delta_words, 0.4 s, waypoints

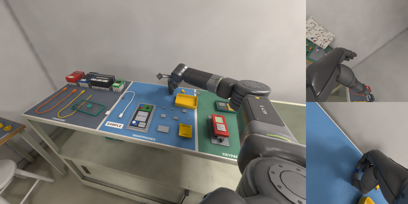R 115 473 690, 0 100 3, -5 -3 100, 3, tips 18 33 106, 19 58 108, 7 44 70, -9 40 62, -21 39 56. L -565 94 59, 9 1 100, 100 4 -9, 96, tips 15 12 123, 21 -106 124, 4 -106 125, -13 -107 122, -28 -104 102. Base. Head -32 39. Camera 470, 0 63 78, 100 0 0

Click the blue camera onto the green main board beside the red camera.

R left 5 up 14 near 4 tipaway 0 close 2t500503498i501496498m500500495r499501497l500501497 L right 0 tipaway 0 B500500500 E500500
